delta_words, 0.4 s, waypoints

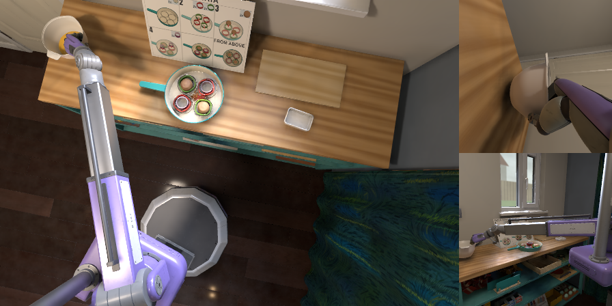R -612 1015 538, 2 74 68, -97 -15 20, 0, tips 15 41 121, 19 53 120, 1 53 123, -13 54 120, -28 51 106. Base. Camera 1105, 0 100 8, 100 0 0

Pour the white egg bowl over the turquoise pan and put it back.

R right 30 up 30 near 10 tipleft 1 open 1t505531481i501486495m504488494r501495498l500501500 B500500500
